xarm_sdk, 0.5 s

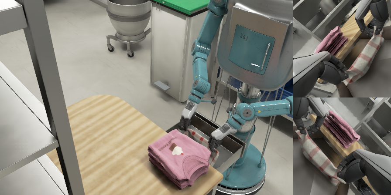R 444 -80 793, 14 0 -99, 98 14 14, 2, tips 13 41 123, 22 56 124, 4 60 125. L 447 101 793, 14 0 -99, -96 25 -13, 0, tips 19 -41 123, 24 -56 125, 5 -56 125. Base. Camera 1332 577 1848, -54 -57 -62, -73 68 0
right.set_servo_cartesian([443.9, -80.5, 793.1, 171.9, 1.1, 98.1])
right.set_gripper_position(17)
right.move_thumb(12.8, 40.9, 122.6)
right.move_index(22.4, 55.9, 124.3)
right.move_middle(4.2, 59.7, 125.0)
left.set_servo_cartesian([446.8, 100.8, 792.7, -172.3, 1.8, -104.1])
left.set_gripper_position(0)
left.move_thumb(18.5, -41.1, 123.0)
left.move_index(23.9, -55.9, 125.3)
left.move_middle(4.8, -55.6, 124.6)
base.move(0.0, 0.0, 0.0)

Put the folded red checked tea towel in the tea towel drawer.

right.set_servo_cartesian([431.8, -80.8, 784.2, 174.1, 0.9, 97.9])
right.set_gripper_position(0)
right.move_thumb(18.7, 63.0, 112.5)
right.move_index(20.4, 42.0, 118.0)
right.move_middle(4.8, 50.7, 120.7)
left.set_servo_cartesian([434.8, 100.4, 784.2, -174.4, 1.4, -104.1])
left.move_thumb(18.1, -63.7, 112.6)
left.move_index(19.5, -39.2, 118.1)
left.move_middle(4.9, -48.3, 120.9)
base.move(0.0, -0.1, 0.0)
